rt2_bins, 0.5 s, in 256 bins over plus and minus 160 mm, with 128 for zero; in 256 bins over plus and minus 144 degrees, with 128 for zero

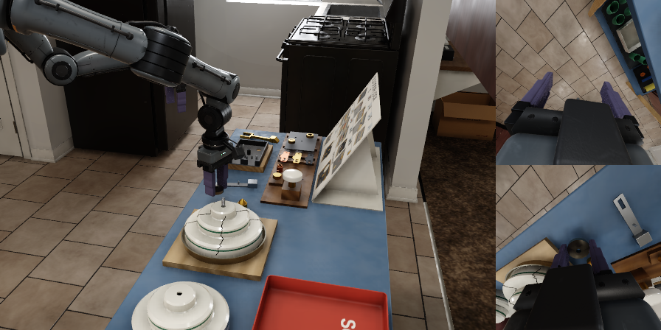R 515 -201 54, 0 0 -100, 90 43 0, 41. L 589 271 129, 0 0 -100, 0 -100 0, 94. Base. Camera 46 -1206 684, 44 78 -45, 87 -49 1

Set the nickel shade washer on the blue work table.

0 128 129 98 128 128 128 172 128 128 128 128 128 128 0 128 128 128
